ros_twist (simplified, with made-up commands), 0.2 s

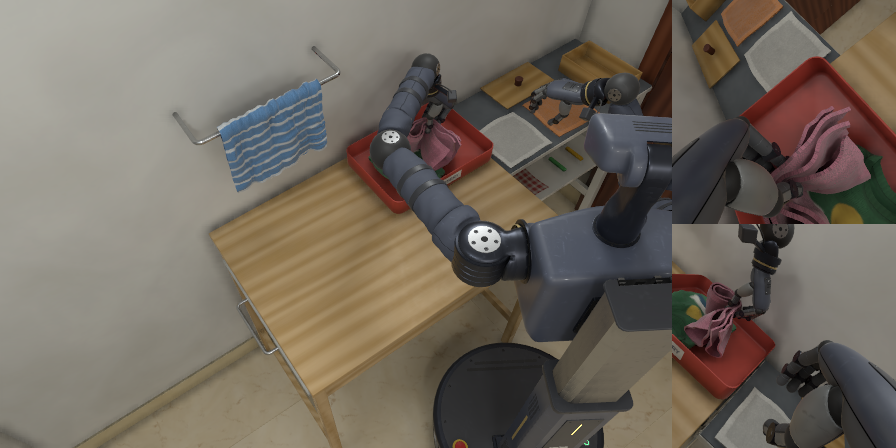R 568 -40 1043, 19 20 -96, 67 69 28, 39, tips 15 19 124, 21 74 125, 4 74 125, -13 75 122, -28 77 110. L 651 238 941, -20 32 -93, -49 79 37, 2, tips 18 -33 125, 22 -52 126, 2 -48 125, -13 -47 122, -28 -49 110. Base. Camera -503 447 2099, 58 5 -81, -2 -100 -8

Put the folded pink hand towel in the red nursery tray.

right_twist: {linear: {x: 0.000, y: 0.000, z: 0.000}, angular: {x: 0.00, y: 0.00, z: 0.00}}
right_gripper: {position: 0.040}
right_thumb: {thumb_x: 0.000, thumb_y: 0.000, thumb_z: 0.000}
right_index: {index_x: 0.000, index_y: 0.000, index_z: 0.000}
right_middle: {middle_x: 0.000, middle_y: 0.000, middle_z: 0.000}
right_ring: {ring_x: 0.000, ring_y: 0.000, ring_z: 0.000}
right_little: {little_x: 0.000, little_y: 0.000, little_z: 0.000}
left_twist: {linear: {x: 0.026, y: -0.039, z: -0.053}, angular: {x: 0.05, y: 0.01, z: 0.00}}
left_gripper: {position: 0.000}
left_thumb: {thumb_x: 0.000, thumb_y: 0.000, thumb_z: 0.000}
left_index: {index_x: 0.000, index_y: 0.000, index_z: 0.000}
left_middle: {middle_x: 0.000, middle_y: 0.000, middle_z: 0.000}
left_ring: {ring_x: 0.000, ring_y: 0.000, ring_z: 0.000}
left_little: {little_x: 0.000, little_y: 0.000, little_z: 0.000}
cmd_vel: {linear: {x: 0.000, y: 0.000}, angular: {z: 0.00}}
